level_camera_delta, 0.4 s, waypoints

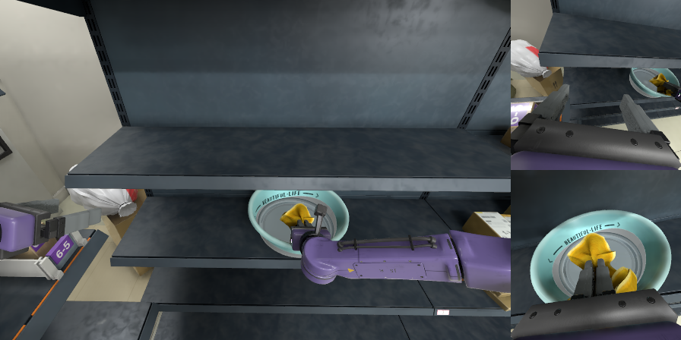R 144 536 484, 2 47 88, 100 0 -2, 9. L -356 321 326, 22 52 83, 97 0 -26, 94. Base. Head 0 34. Camera 1399, 0 57 82, 100 0 0

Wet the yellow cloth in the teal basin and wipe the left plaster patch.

R502555606470500501496 L500500500
